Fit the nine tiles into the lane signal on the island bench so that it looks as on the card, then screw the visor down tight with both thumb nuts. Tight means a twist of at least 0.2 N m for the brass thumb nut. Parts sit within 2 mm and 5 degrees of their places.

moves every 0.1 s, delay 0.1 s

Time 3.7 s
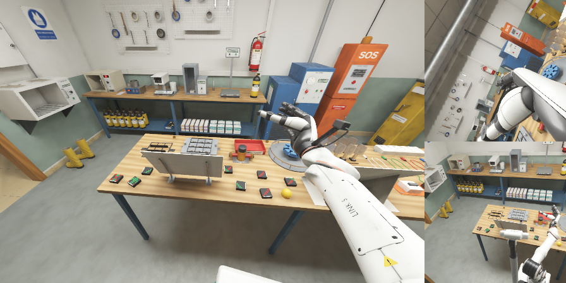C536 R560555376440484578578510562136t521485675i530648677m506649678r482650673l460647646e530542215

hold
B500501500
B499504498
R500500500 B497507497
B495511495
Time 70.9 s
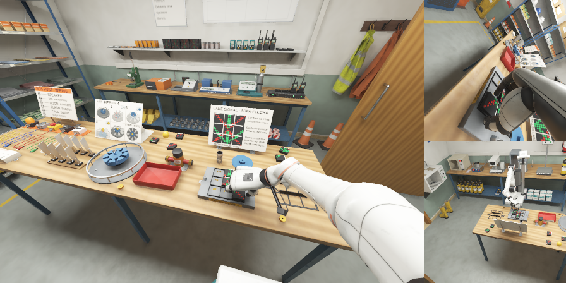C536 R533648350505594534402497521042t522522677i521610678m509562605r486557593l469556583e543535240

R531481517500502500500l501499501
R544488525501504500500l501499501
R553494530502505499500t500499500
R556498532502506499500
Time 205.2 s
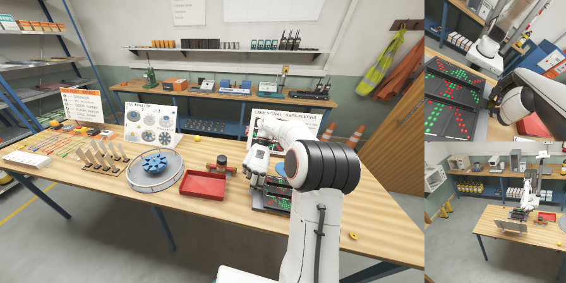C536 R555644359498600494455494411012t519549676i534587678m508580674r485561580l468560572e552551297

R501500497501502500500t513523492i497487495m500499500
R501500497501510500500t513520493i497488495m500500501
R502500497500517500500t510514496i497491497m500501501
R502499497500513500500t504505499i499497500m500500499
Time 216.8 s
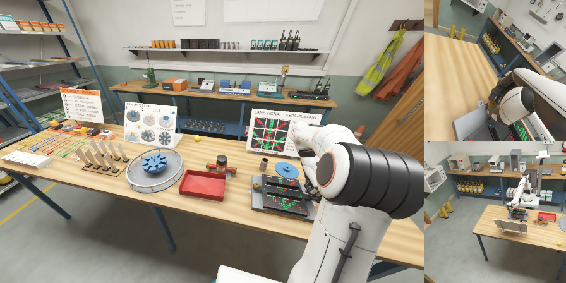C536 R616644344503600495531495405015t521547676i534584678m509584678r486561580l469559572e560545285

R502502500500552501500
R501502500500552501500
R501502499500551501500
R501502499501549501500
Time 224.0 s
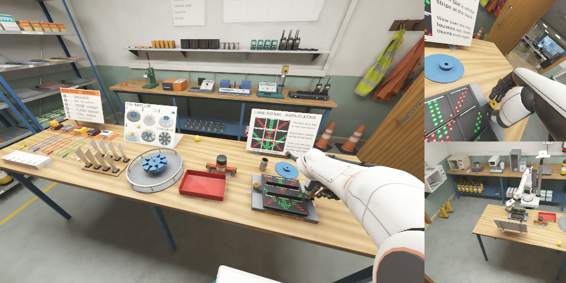C536 R616644344505600500594496534022t521544676i534587678m509589678r486557593l470556584e544535246

Rt500498500i500499500m500496500
Rt501505499i499496499m500499500r500500499l500500499
R500500499500503500500t501511497i499495498m500496498r500500496l501500496
R500500500500517500500t501512497i499494498
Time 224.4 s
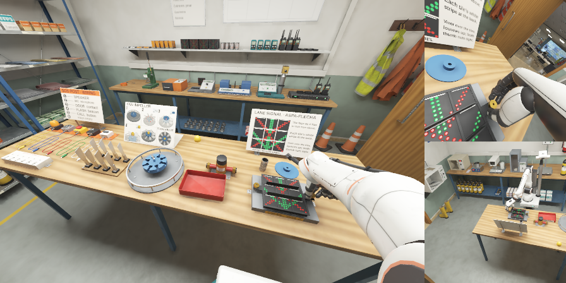C536 R616644344505600502593494535018t521545676i534585678m509585678r486557593l469556584e543535244

R500500500500533500500t501512497i499492498m500495498r500500496l501501496
R500499501500541500500r500500496l501501496
R501499501500545500500t502514496i498491497m500494498r500501496
R501500501499547500500t502515496i498491497r500501496l500501497
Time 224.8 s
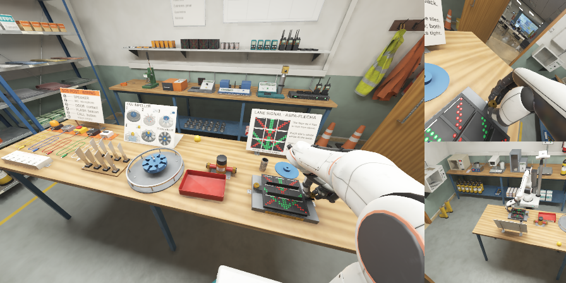C536 R616644344505600500599495486016t521547676i534584678m509584677r486557587l470557578e547535254

R501500502499549500500t502517495i498491497m500494497r500501496l500501497
R501500501499550500500r500501496l500501497
R501500501499550501500r500501496l500501497
R501500501499550501500
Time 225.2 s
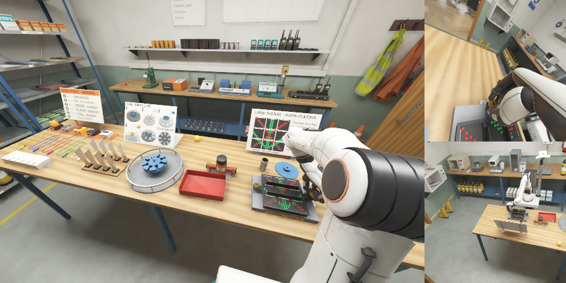C536 R616644344504600497563495423016t520547676i534584678m509584677r486558582l469558574e555541277

R502500500499552501500r499502498l500501498
R502500500500551501500
R502500500500551501500
R501500499501551501500t504515496r500501499
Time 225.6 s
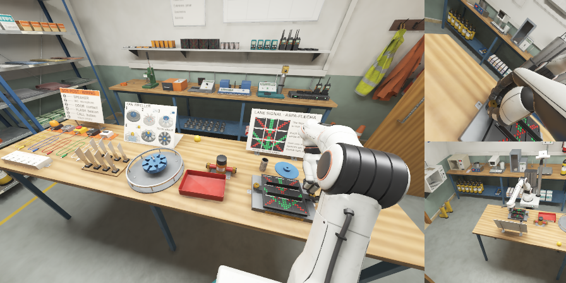C536 R616644344501600494490494401015t520548676i534584678m509585677r485560580l469559572e567551293

R501500499501550501500
R501500499501548501500
R501500499501547501500
R501499498501543500500
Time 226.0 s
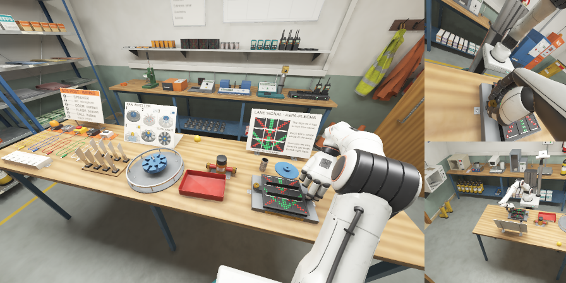C536 R617645344497600495425495434015t522548676i534585678m509584677r486561579l469559572e578557294

R501499498502538500500t501511497i498492498m500495499
R500499498502523501500t500504499i499497499m500498499
R500498499502505501500t500499500i500501500m500501500
R500498500502485500500m500501500
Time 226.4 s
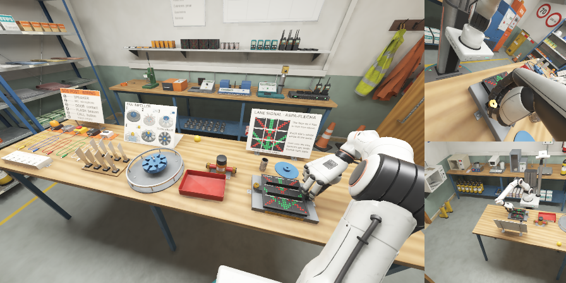C536 R617644344495600497404494472017t521547676i534585679m509585677r486561579l469559572e582555288

R499497500502468500500t500499500i500502500m500502500
R499498500500459500500t500498500i500502500m500502500
R499499501499455500500t500494500i500507500m500506500r500499502l500499502
R498500501499453500500t500488500i500510500m500512500r500496505
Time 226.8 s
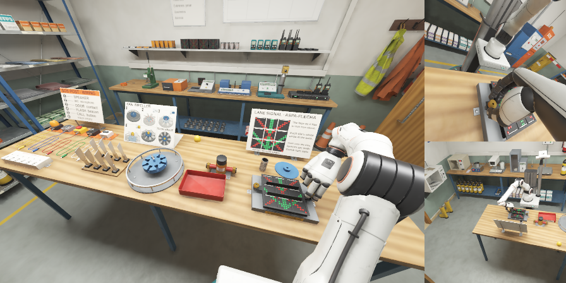C536 R617644344496600497428495431022t521545676i534588679m509588677r486561579l469559572e580556292

R498499500499450500500t500492500i499508499m500510500r500497508l501497507
R498499499499449499500m500504500r500499506l501499504
R498499499499449499500r500500504l501498508
R498498499499448499500r500500503
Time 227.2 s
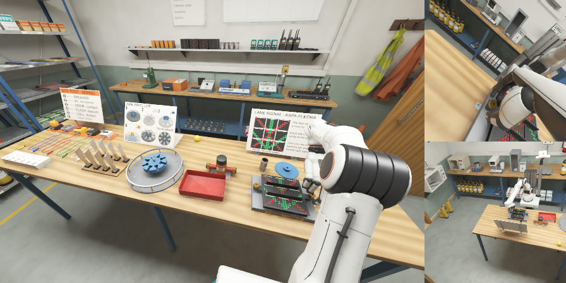C536 R616644344499600496496495400041t521536676i533597678m509598677r486558587l469557578e570553293

R499498499499448499500r500500503l501499505
R498498499500449499500r500500503
R498498499500449499500r500500503l501500502
R499498498500449500500r500500503
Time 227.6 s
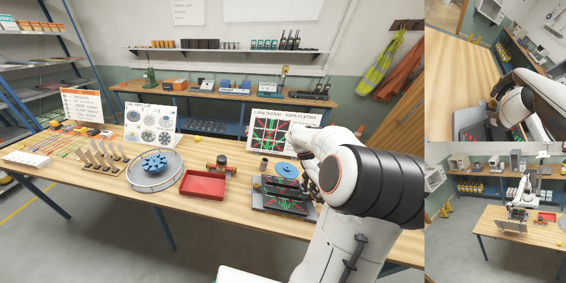C536 R616644344503600496567495426040t521536676i533597678m509597677r486557591l470556584e557543281

R499499498500450500500
R499499498501452500500
R499500497501454500500t500502500i500498500m500498500
R499500497502456500500t500508500i500493500m500493500
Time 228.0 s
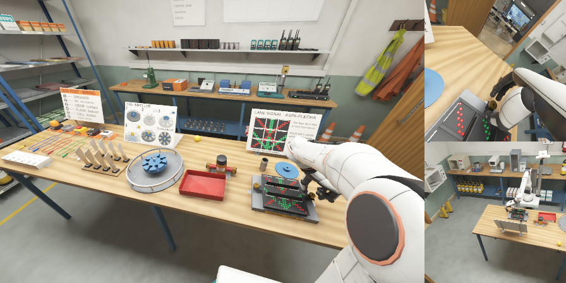C536 R616644344504600498599495491040t521536676i533597678m509597677r486557594l470556585e549536260

R499500498502461500500t500511500i500489500m500489500
R499499498502476499500t500511500i500489500m500489500
R500499499t500501500i500499500m499500500l500500499
Rt500506498i500499499m500499499r500500498l500500497
